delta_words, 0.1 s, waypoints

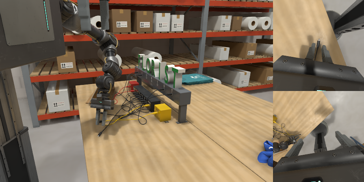R -100 -4 511, 0 100 0, -20 0 -98, 110. L -188 464 880, -11 93 -34, -95 -1 30, 23. Base. Camera 530, 0 32 95, 100 1 0

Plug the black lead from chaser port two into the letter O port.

R right 0 L left 1 down 7 tipaway 0
